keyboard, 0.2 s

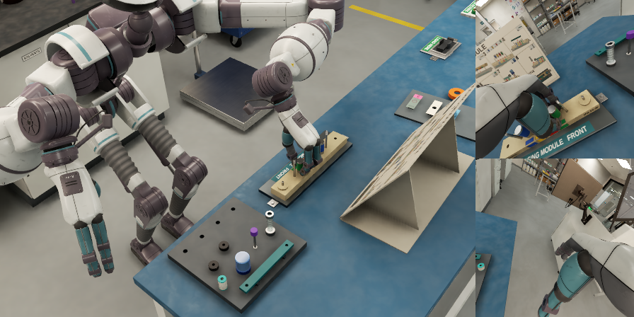R -329 820 672, 1 100 1, 30 1 -95, 119, tips 21 -14 152, 30 130 154, 6 130 155. L 101 1060 1101, -1 100 0, -74 -1 67, 12, tips 21 -41 152, 35 -78 155, 8 -68 152. Base. Camera 1116, -5 68 73, 100 7 0

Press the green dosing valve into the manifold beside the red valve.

L> a1 r6 s1 z17 thumb 0 3 1 index 0 -3 0 middle 0 -10 1
